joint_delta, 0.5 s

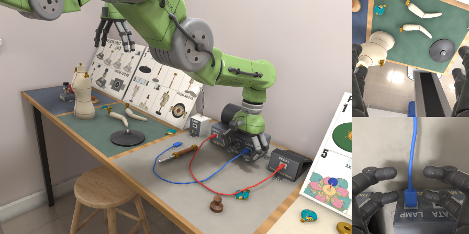R joints 20 15 21 42 151 96 57, 515 -353 33, -3 1 -100, 27 96 0, 31, tips 19 -24 131, 18 23 131, -18 24 131, -18 -23 131. L joints 0 6 56 57 105 165 -166, 550 199 301, 0 0 -100, 0 -100 0, 126, tips 18 74 147, 18 -74 147, -18 -74 147, -18 74 147. Torso joints 830. Base. Camera -193 -499 434, 81 45 -38, 50 -86 6

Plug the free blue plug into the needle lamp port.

R478385593598454602476499t500500500m500500500r500500500 L500499501500500500499500 B500500500
